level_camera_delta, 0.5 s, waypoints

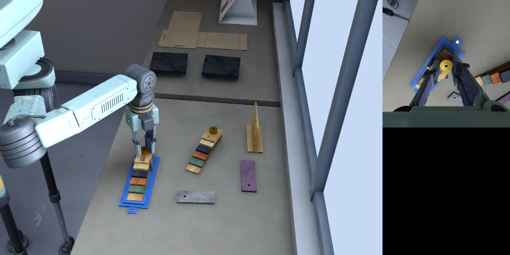R -130 895 1041, 0 100 0, 86 0 52, 25. Base. Camera 971, 1 62 79, 100 -2 0

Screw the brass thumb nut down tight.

R499499499500639500490 B500500500
